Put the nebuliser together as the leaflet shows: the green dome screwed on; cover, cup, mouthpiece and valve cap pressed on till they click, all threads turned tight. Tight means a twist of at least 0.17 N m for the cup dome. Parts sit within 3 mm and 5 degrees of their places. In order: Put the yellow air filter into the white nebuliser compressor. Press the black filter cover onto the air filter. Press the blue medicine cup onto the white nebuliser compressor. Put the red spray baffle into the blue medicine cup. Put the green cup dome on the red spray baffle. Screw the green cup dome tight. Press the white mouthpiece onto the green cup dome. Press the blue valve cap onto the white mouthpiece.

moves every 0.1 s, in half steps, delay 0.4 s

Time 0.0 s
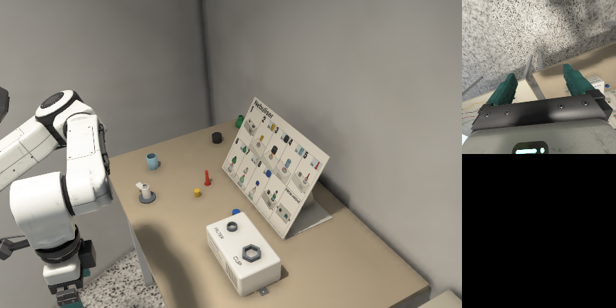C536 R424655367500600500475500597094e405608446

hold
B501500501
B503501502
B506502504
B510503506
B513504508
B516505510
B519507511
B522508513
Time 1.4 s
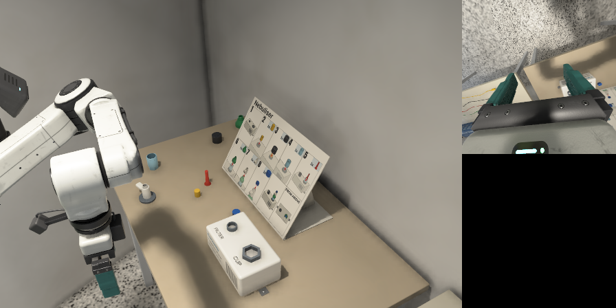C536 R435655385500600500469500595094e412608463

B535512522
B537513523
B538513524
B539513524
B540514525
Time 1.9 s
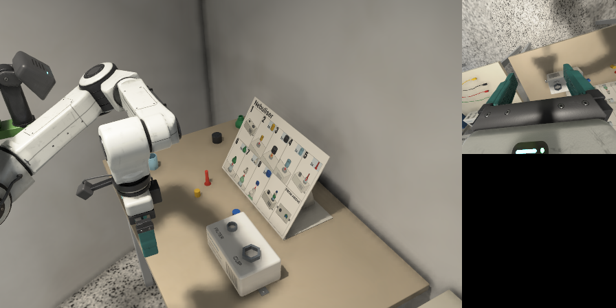C536 R448655406500600500463500593094e418608480

B541514525
B541514525
B540514526
B540514526
B540514525
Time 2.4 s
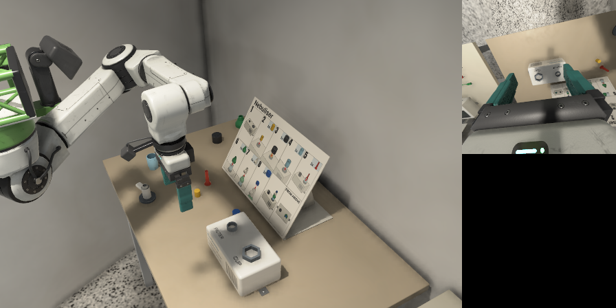C536 R463655440500600500453500588094e426608513

B540513524
B538513523
B537512523
B535512522
B533511521
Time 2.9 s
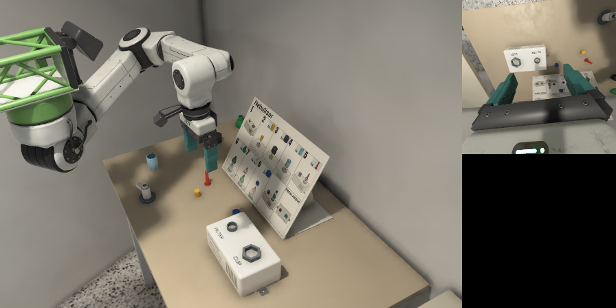C536 R474655473500600500445500583094e430608542

B532510520
B530510518
B527509516
B524508515
B521507514
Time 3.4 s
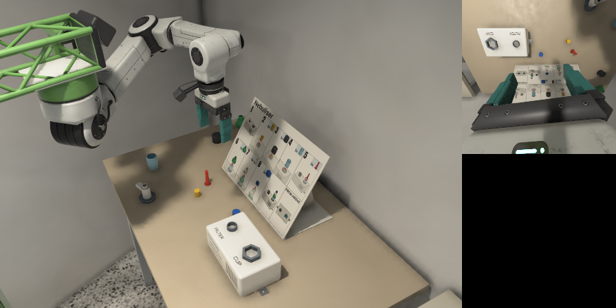C536 R480655500500600500439500579094e431608563

B519507512
B516506510
B513504508
B509503506
B506502504
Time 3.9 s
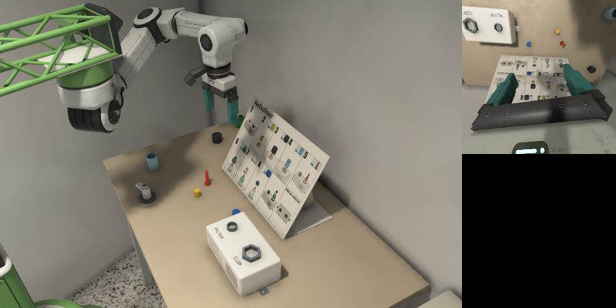C536 R484655522500600500434500575094e431608584

hold
hold
hold
hold
hold
